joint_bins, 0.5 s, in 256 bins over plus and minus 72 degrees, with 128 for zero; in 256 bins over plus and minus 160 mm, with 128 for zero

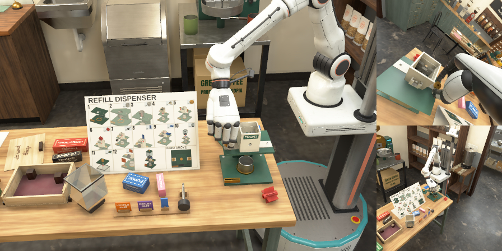R joints -23 22 98 -119 -62 104, 540 346 152, 0 0 -100, -1 100 0, 14, tips 21 41 176, 23 89 178, 9 63 99, -14 58 88, -31 58 80. Torso joints 531. Base. Camera 705 1273 940, -2 -80 -61, -100 5 -3

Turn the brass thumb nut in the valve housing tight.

128 128 128 128 128 128 0 116 138 128 140 118 128 128 128 128 128 128 128 128 128 128 128 128 128 128
